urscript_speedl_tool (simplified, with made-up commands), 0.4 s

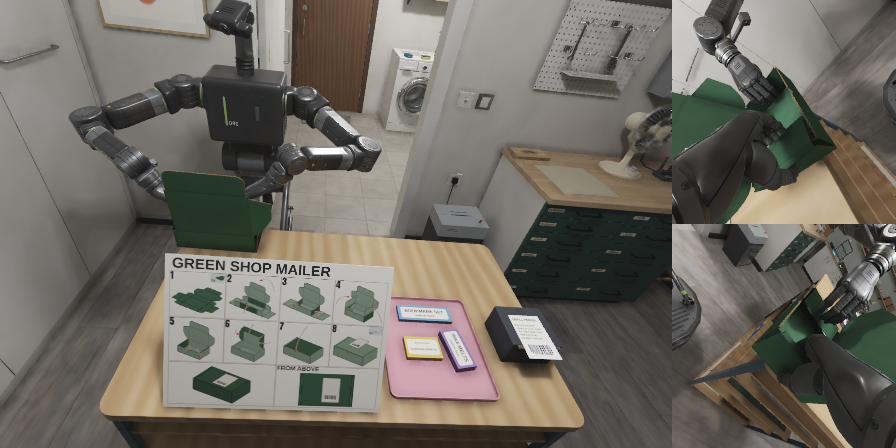R -408 680 825, 4 97 -22, 99 0 16, 4, tips 15 50 123, 21 70 124, 4 67 125, -12 66 121, -28 69 109. L -183 638 837, 0 97 -23, 100 1 1, 54, tips 15 -19 124, 21 -90 126, 4 -85 124, -13 -86 122, -27 -88 109. Base. Camera 1564, 6 61 79, 99 -10 0

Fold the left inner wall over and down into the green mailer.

right: speedl(in_tool([0.000, 0.000, 0.000, 0.00, 0.00, 0.00]), a=5)
right: rq_move(255)
right: set_thumb([0.000, -0.007, 0.004])
right: set_index([0.001, 0.007, 0.002])
right: set_middle([-0.001, 0.004, 0.002])
right: set_ring([0.000, -0.003, 0.000])
right: set_little([0.000, 0.000, 0.000])
left: speedl(in_tool([0.006, -0.009, 0.029, 0.00, 0.00, 0.00]), a=5)
left: rq_move(239)
left: set_thumb([0.004, -0.031, -0.013])
left: set_index([0.000, 0.031, -0.006])
left: set_middle([0.000, 0.034, -0.005])
left: set_ring([0.000, 0.021, 0.000])
left: set_little([0.000, 0.020, 0.000])
set_base([0.000, 0.000, 0.000])
